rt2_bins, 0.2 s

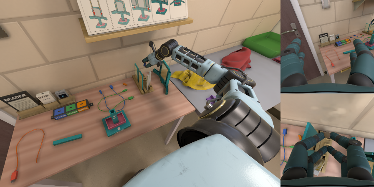R 575 -484 147, 66 2 -75, -4 -100 -6, 8, tips 19 -12 131, 19 13 131, -19 6 130, -19 -6 130. L 336 424 295, 84 -54 -7, -54 -83 -16, 112, tips 19 66 131, 19 -66 131, -19 -66 131, -19 66 131. Base. Head -39 50. Camera 112 -50 594, 50 -41 -76, -63 -78 0

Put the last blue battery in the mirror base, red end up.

0 111 156 145 128 122 142 255 128 128 128 128 128 128 128 128 128 128 128 128 128 128 128 128 128 128 0 128 128 128 128 128 128 128 128 128 128 128 128 128 128 128 128 128
